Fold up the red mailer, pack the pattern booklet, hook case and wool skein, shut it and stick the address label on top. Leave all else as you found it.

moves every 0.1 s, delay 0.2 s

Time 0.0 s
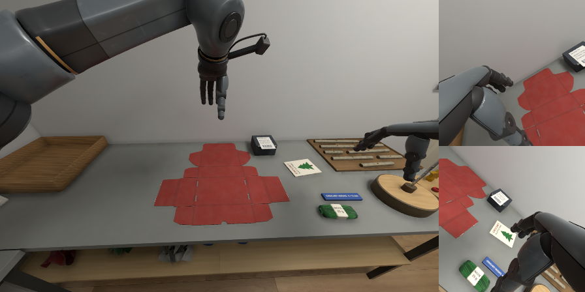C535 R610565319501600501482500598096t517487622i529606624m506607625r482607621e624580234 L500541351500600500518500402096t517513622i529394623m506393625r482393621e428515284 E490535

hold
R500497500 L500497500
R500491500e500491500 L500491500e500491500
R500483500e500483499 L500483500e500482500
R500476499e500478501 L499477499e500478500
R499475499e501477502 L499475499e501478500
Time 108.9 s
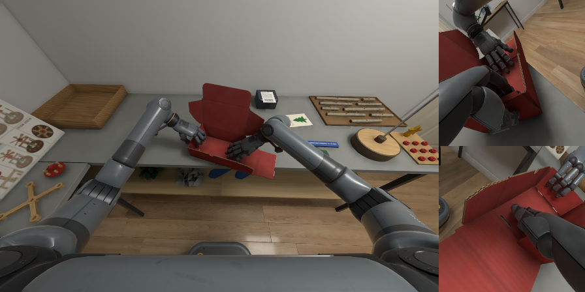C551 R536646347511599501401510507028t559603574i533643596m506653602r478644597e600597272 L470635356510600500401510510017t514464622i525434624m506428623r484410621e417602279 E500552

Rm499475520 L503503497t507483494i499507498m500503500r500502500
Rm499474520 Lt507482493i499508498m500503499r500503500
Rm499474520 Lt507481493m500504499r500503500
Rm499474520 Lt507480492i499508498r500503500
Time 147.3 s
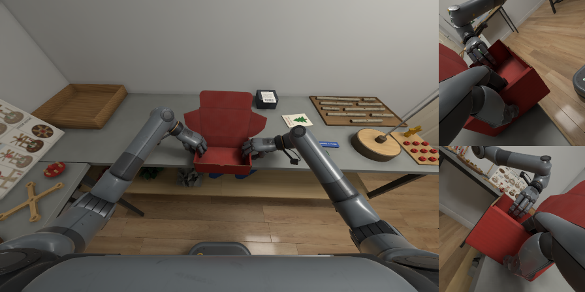C551 R535640342458591505410458509013t517536622i525567625m506564624r486566621e599607256 L475637344509600499402509517003t517456621i525435625m506436623r486438620e415606273 E500552

R505515500
R505517500
R505518500
R505519500
hold
R505519500
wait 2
R504514500499499500500t501510497i499487497m500498499r500498500
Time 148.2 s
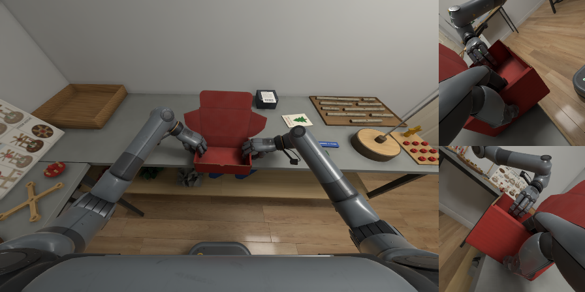C551 R535640342458591505410458509014t517536623i525568625m506564624r486566621e598608256 L475636344509600499402509517003t517456621i525435625m506436623r486438620e415606273 E500552

R504510500499499498500t502520492i498481495m500495498r500497499 Lt503477488i498522492r500503499
R503504500499500497500t504527487i498477492m500493497r500496499
R503498500499500496500t504527487r500496499
R502494501499500496500i499484494
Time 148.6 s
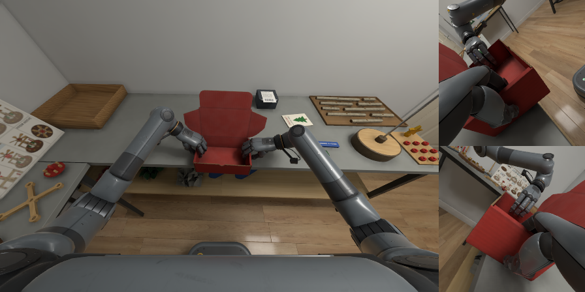C551 R535640342461592504408461509009t517537622i525562624m506563623r486565621e599607256 L475636344509600499402509517003t517456621i525435625m506436623r486438620e415606272 E500552

R501491501500500497500t504525488i499484494r500496499
R501492500500500497500r500496499
R500494500500500498500
R500495501500500498500
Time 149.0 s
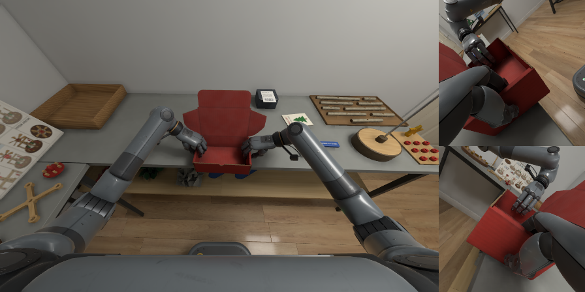C552 R535637341469595503405469510006t516539621i525561623m506562623r486564621e600605257 L475636344508600498402509517003t517456621i525436625m506436623r486438620e414606272 E500552

hold
R501497501500499500500t505525488i499483494m500494498
hold
hold
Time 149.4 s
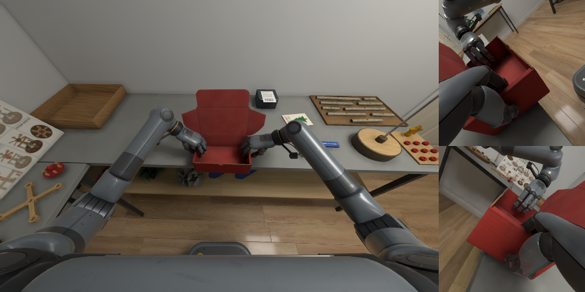C552 R535636341473596502404473510005t516540621i525560623m506562623r486563621e601604258 L475636344509600498402509517003t517456622i525436625m506436623r486438620e414606272 E500552

hold
hold
R501498500
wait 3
R501500500501501503500t504521490i499486494m500495498
R502503500501501505500t504519492i499487495m500496498
R502506500501500507500t503517493i499488496m500497499
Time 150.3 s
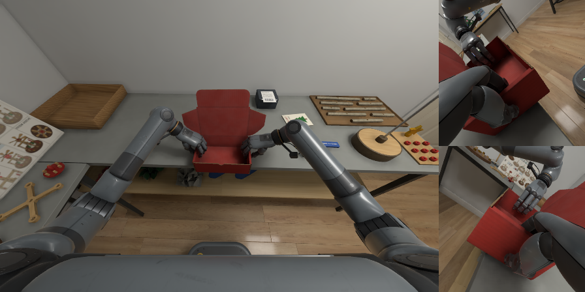C552 R535636341474596502404473509004t516540621i525560624m506561623r486563620e601604258 L475636344509600498402509517003t517456622i525436625m506436623r486438620e414606272 E500552

R502508501501500509500t503516494i499489497
R502509501501500509500t503515494i499490497r500498500
R502508500501500508500m500498499
R503511500501500508500t503515494
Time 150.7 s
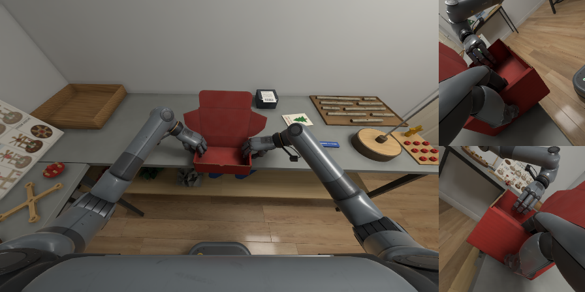C552 R535639341466594503407466510005t516539622i525560624m506561623r486563620e599606256 L475637344509600498402509517003t517456621i525436625m506436623r486438620e414606272 E500552

R503513500500500507500i499491497
hold
Rt502515495r500497499
hold
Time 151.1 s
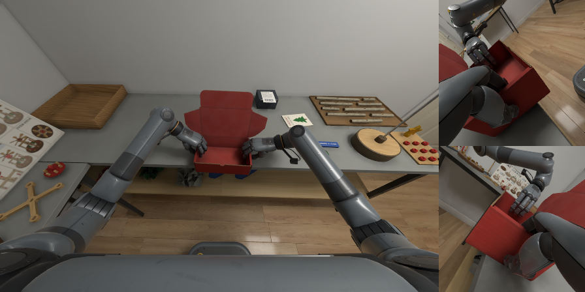C551 R535640342460592505409460510007t517537622i525561624m506561623r486562621e599607256 L475636344509600499402509517003t517456621i525435625m506436623r486438620e415606273 E500552

hold
R503514500
R503516500
R503519500
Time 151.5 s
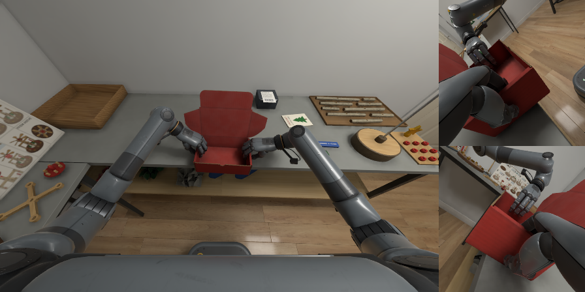C551 R535640342460592505409460510007t517538622i525561623m506561623r486562621e599607256 L475636344509600499402509517003t517456621i525435625m506436623r486438620e415606273 E500552

R503521500
hold
hold
R503521500
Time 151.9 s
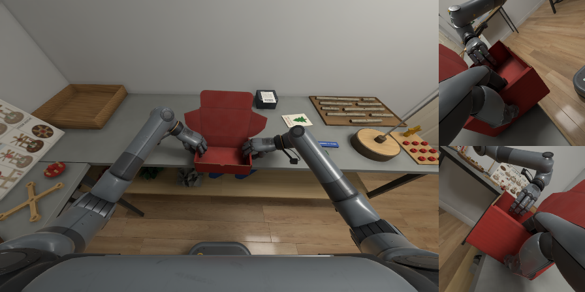C551 R535640343460592505409460510007t517538621i525562623m506561623r486563621e599607257 L475636345509600499402509517003t517456621i525435625m506436623r486438620e415606273 E500552

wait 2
R502519500499499501500 Lt502481491i498519493m500506498
R502517500498499496500 L497504503t502484493i499518494m500505499
R500513500497499491500 Lt502486494i499517495m500504499r500502500
R499508500497500485500t502512496r500497499 Lt502487495i499516495
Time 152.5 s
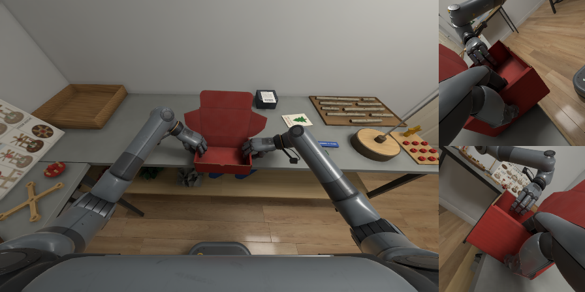C551 R535640342463593505408463509006t517539621i525561623m506561623r486563621e599607257 L475636344509600499402509517003t517456621i525435625m506436623r486438620e415606273 E500552

R498504500498500482500 Lt501488495
R497500502498500482500 L497501503i499515495m500503498
R497499507498500485500t502510497i499490497m500497499r500497499 L496501507t501488495
R498499514499499490500 L496501512500499501500t501489495i499514495
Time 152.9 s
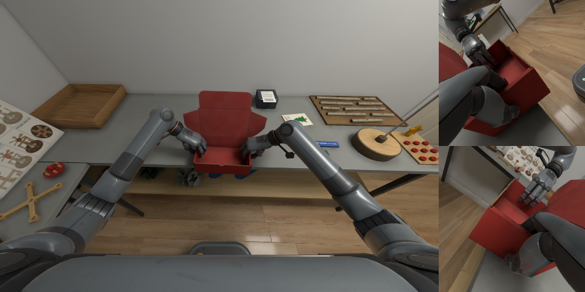C551 R535640341487599502401487510005t517541621i525561624m506563623r486564621e601603260 L475636344508600498402508517004t517457622i525435625m506436624r486438621e414606272 E500552

R498499522499498495500 L495501519500498500500t501489496m500503499
R498499527500498498500r500498500 L494501523500498500500
R498500525 L494501521500498501500t501490496
R499501519500499499500 L495501516500498501500
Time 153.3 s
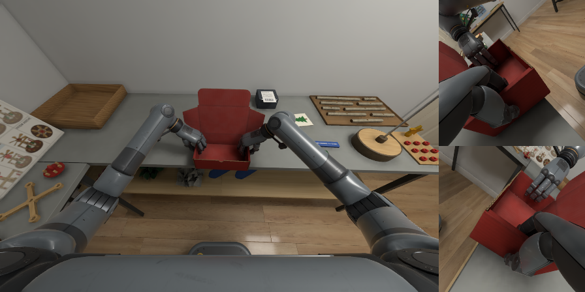C551 R533639348500600499400500508005t517540622i525561624m506563623r486563621e598600269 L474636350509600498401509515004t517457622i525436625m506436623r486438621e415604275 E500552

R500500511 L496501509
hold
hold
hold
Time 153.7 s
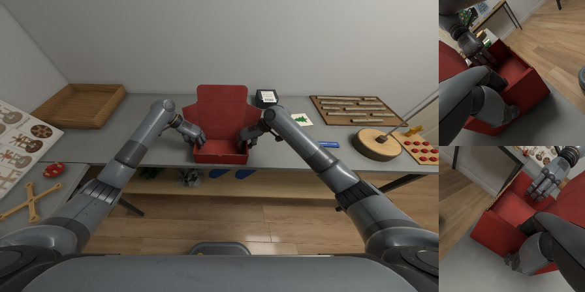C552 R532639355500600499400500506005t517541622i525561624m506563623r486563621e593598276 L473636355508600498401508513004t517457622i525435625m506436623r486438621e418601280 E500552

Lt500492497i499509497m500502499
Lt499511503i501490500m500491501r500498500
Lt498534505i504460496m500467500r499484502
Rt501512495r500497499 Lt498566493i506444487m500446491r496456497
R500500500 Lt501561487i505450483m500447484r495444488
Lt502540485i503473486r495453482
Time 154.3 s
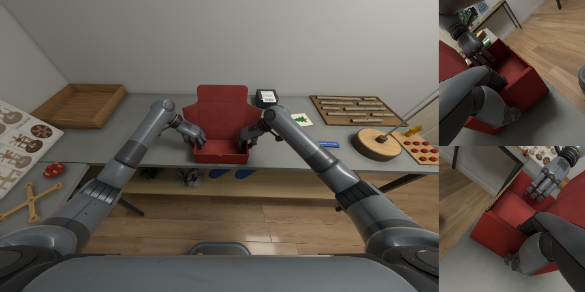C552 R533639355500600500400500506005t517540622i525561624m506563623r486563621e594598276 L472637355508600499401508513029t516468626i526422625m506424625r486432621e417601280 E500552

Lt501523486i501488492r497474486
Lm500494496
Li500498498r500496497
hold
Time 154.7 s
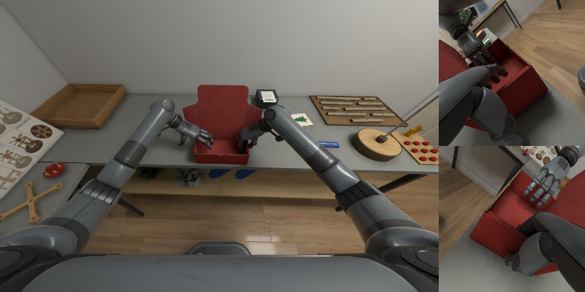C552 R533639355500600500400500506005t517540622i525560624m506562623r486563621e594598276 L472637355508600498401508513096t517530612i532372608m506372609r480374607e417601280 E500552

Rt502511496i500495499m500498500r500499500 Lr500499499
Rt500492503i501515502m500510502r500503501
Rt498466504i504544496m500534500r498519502
Rt499439495i506559488m500554492r496545495
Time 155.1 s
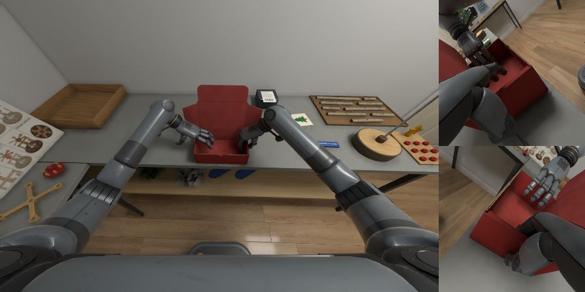C552 R533639355500600500400500506006t517540622i525561624m506563624r486563621e593598276 L472637355508600498401508513096t517537607i532370606m506369607r480370604e417601280 E500552

Rt501439486i505549483m500555483r495555487
Rt502456481r495546482
Rt501478486i501511492
Ri501506496m500506496r499511492
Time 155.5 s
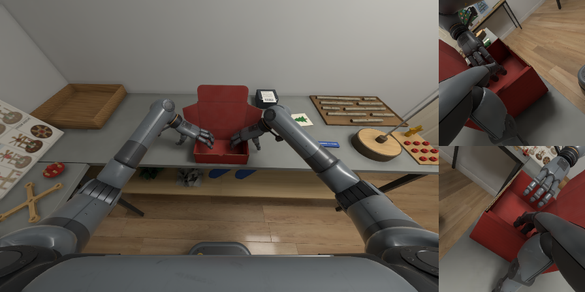C552 R533639355500600500400500506096t516477617i531621613m506621614r481613615e593598276 L472637355508600498401508513096t517537607i532370606m506369607r480370604e417601280 E500552

Rt500496497
hold
Rt500499499
R500498500 L500498500
R500493500e501493499 L500492500e500493500
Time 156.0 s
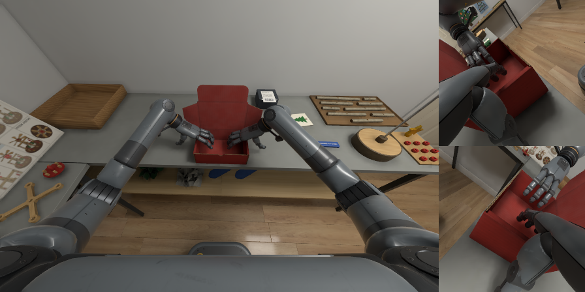C552 R533639355500600500400500506096t517464607i532630607m506631608r479631604e593598276 L472637355508600498401508513096t517537607i532370606m506369607r480370604e417601280 E500552

R500485500e501484499 L500484500e500485500
R500478499e501480499 L500478499e500480500
R500475499e501479500 L500475499e500479500
R500476500e501479500 L500477500e500479500
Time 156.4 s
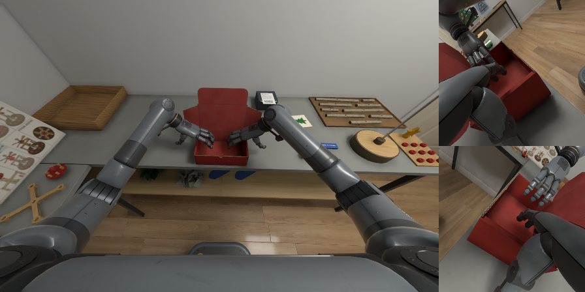C552 R533639355500600500400500506096t517464607i532630607m506631608r479631604e594598276 L472636355508600498401508513096t517537607i532370606m506369607r480370604e417602280 E500552

R500480500e500480500 L500480500e500480500
R500481500e500481499 L500481500e500480500
R500481500e500481499 L500481500e500480500
R500481500e500480500 L500481500e500480500
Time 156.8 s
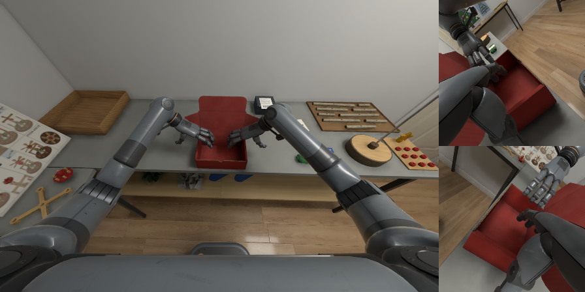C552 R533638355500600500400500506096t517464607i532630607m506631608r479631604e594598277 L472635355508600498401508513096t517537607i532370606m506369607r480370604e417602280 E500552

R500481500e500480499 L500480500e500480500
R500484500e500481499 L500484500e501481499
R500491500e499487498 L500492500e501486499
Re500495499
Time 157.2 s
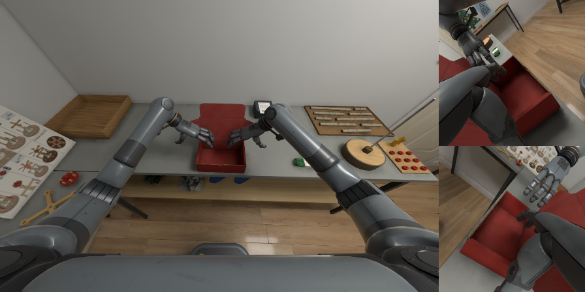C552 R533638355500600500400500506096t517464607i532630607m506631608r479631604e594598277 L472635355508600498401508513096t517537607i532370606m506369607r480370604e417602280 E500552

hold
L500499500
R500499500
Rt500500499i500498502m500499501r500499501
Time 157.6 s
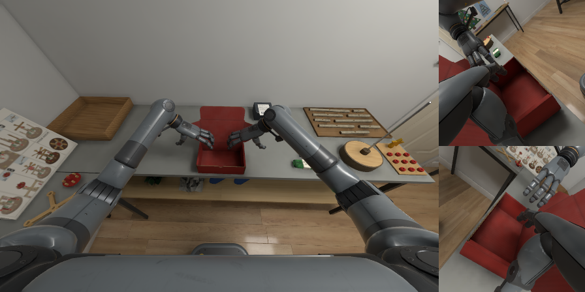C552 R533639355500600500400500506096t517464607i532630607m506631608r479631604e594597276 L472637355508600498401508513096t517537607i532370606m506369607r480370604e418601279 E500552

R500499492i500498501m500499500r500496504 L500500492
R499497480t500504503i500496503m500498501r501494506 L499500480
R500496468500501501500t500502502i499496504m500497503r500498502 L496498468500499500500
R503494459500503501500t500504505i499495505m500495505r501495504 L492497460500497499500
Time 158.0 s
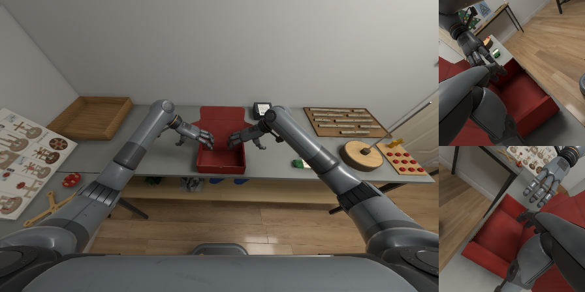C552 R533639352500600500400500506096t517464607i532628608m506630608r480628606e594598275 L472637352508600498401508513096t517537607i532370606m506369607r480370604e417602278 E500552

R513492462500511500500t500504504i499494505m500490508r501494504 L479494461500493498500
R527491474500521500500t500505505i499493505m500494505 L463489469500486497500
R537491484500528500500t500506504m500494504r500496503 L452487476501482496500
R541490489499532500500e516499453 L448486479501481496500
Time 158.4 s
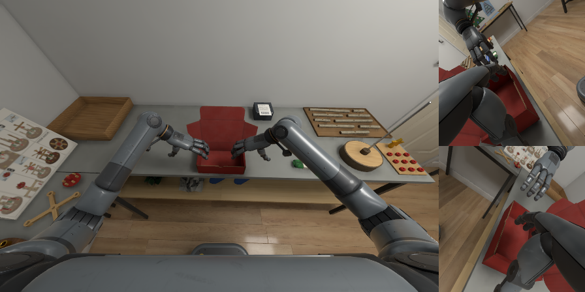C551 R537636337500600500402500519096t517469612i531622614m506623615r480622611e603600262 L465635337510600500401510504096t517537607i532370606m506369607r480370604e409607263 E500552

R541490491499532500500t500502501i500497501m500499500 L448486481500480496500e487500453
R541490492500531500500t499505503i500495502m500498501r500499501 L449486481500481496500e493501456
R541490493500531500500t500501501i500501500m500500501 L453487483500482496500
R542490493500532500500t500501500i500499500m500499500 L456488484500483497500
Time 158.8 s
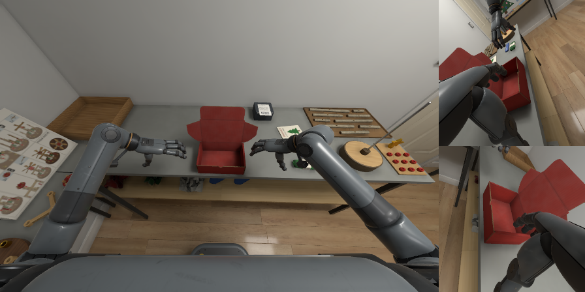C551 R555632332500600500422500562096t517474616i530616617m506619617r481619613e611599241 L443628328516599505405517475096t517537607i532370606m506369607r480370604e400608241 E500552

R542491493500532499500t500506503i500496502m500496501 L467492488500488498500
R540491492500530499500t500498499i500500499m500499500e492505473 L484496494500494499500
R534492494500526500500t500498498i500503498m500502500 L494499499
R528494496499521500500
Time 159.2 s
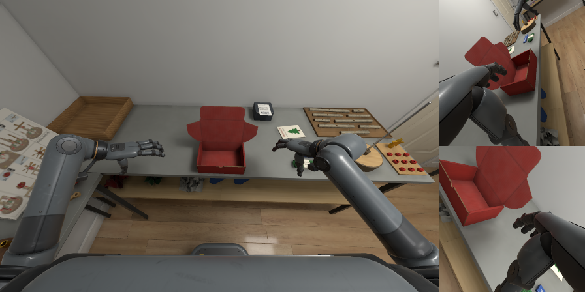C551 R574627329499600501460499592096t517479618i530613618m506617618r481619614e612599225 L426624322519598510413521455096t517537607i532370606m506369607r480370604e399608226 E500552

R517497498499513499500
R506499499500505499500i500501500
hold
hold
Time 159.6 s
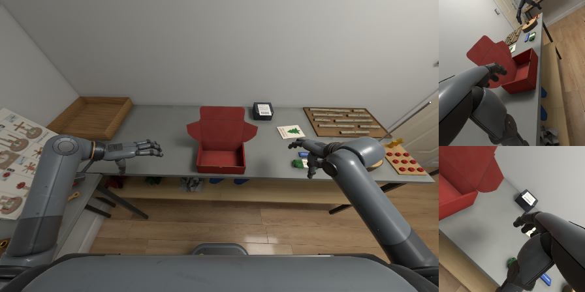C552 R584625326499600501487499599096t517477617i530617616m506619618r481619614e608601218 L425624322518598510414521454096t517537607i532370606m506369607r480370604e398608225 E500552

Rt500497499
hold
hold
R500500499
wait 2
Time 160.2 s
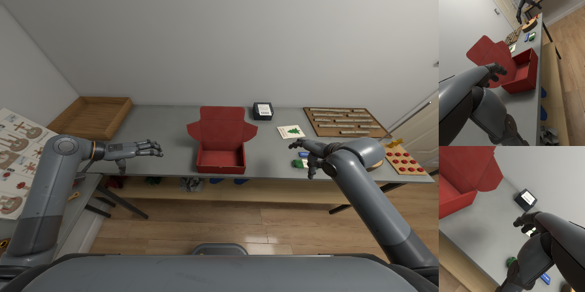C552 R584625326500600501487499599096t517476616i530618616m506619618r481619614e608601218 L425624322518598510413521454096t517537607i532370606m506369607r480370604e398608225 E500552

hold
B505500500
B516500500
B531500501
B543500505
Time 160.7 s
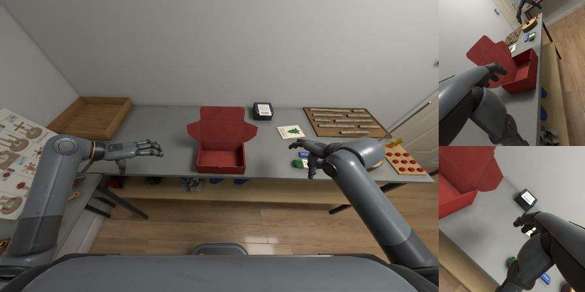C551 R584625326500600501486499599096t517476616i530618616m506619618r481619614e608601218 L425624322518598510413521454096t517537607i532370606m506369607r480370604e398608225 E500552

B552501506
B555501505
B553501503
B546501502
